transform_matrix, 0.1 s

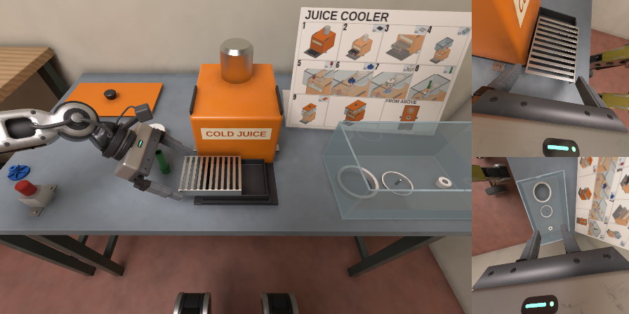R 368 -340 347, 16 0 -99, 99 2 16, 40. L 392 121 53, 0 -72 -70, -100 0 0, 108. Base. Head 0 51. Camera 116 0 445, 63 0 -78, 0 -100 0
right matrix: -0.020 0.987 0.158 0.368 1.000 0.020 -0.001 -0.340 -0.004 0.158 -0.987 0.347; gripper: 0.040
left matrix: 0.000 -1.000 0.001 0.392 -0.696 0.000 -0.718 0.121 0.718 -0.001 -0.696 0.053; gripper: 0.108
base: 0.000 0.000 0.000
head: 0.000 0.889

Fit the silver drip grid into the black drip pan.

left matrix: 0.000 -1.000 0.003 0.392 -0.697 -0.002 -0.717 0.118 0.717 -0.002 -0.697 0.051
